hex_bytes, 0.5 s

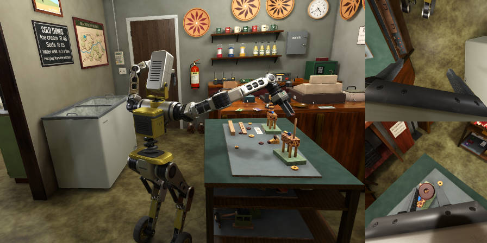R 552 343 1152, 47 79 -40, -64 0 -76, 40. L -131 266 1908, 0 100 0, -86 0 52, 110. Base. Camera 635, -1 30 95, 100 5 0

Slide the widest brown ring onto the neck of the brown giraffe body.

86F73D95B800800800B08800800800800800800000800800800
